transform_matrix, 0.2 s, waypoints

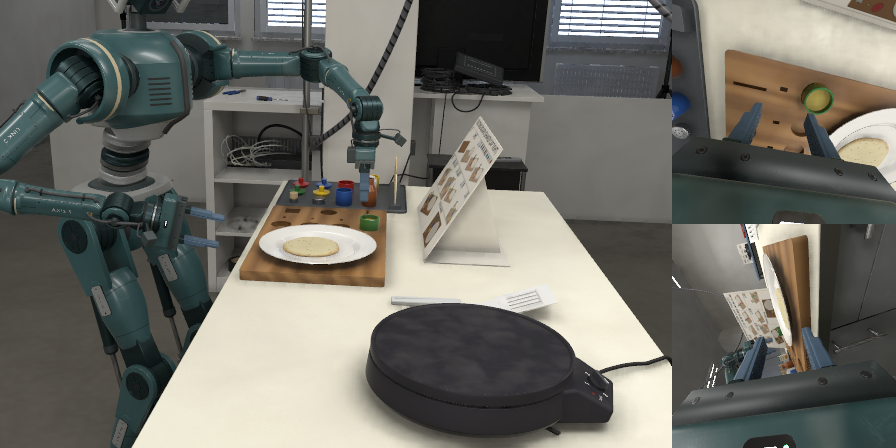R 362 -197 921, 83 51 -24, -20 -12 -97, 50. L 561 167 946, 1 0 -100, 34 -94 0, 59. Base. Camera 1208 -1494 1432, -38 87 -30, 91 41 3
right matrix: 0.527 -0.203 0.826 0.362 -0.850 -0.119 0.513 -0.197 -0.005 -0.972 -0.235 0.921; gripper: 0.050
left matrix: 0.942 0.336 0.005 0.561 0.336 -0.942 -0.001 0.167 0.005 0.002 -1.000 0.946; gripper: 0.059
base: 0.000 0.000 0.000

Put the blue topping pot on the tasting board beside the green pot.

right matrix: 0.526 -0.202 0.826 0.362 -0.851 -0.120 0.512 -0.197 -0.004 -0.972 -0.235 0.921
left matrix: 0.942 0.336 -0.003 0.531 0.336 -0.942 0.000 0.208 -0.003 -0.001 -1.000 0.946; gripper: 0.063
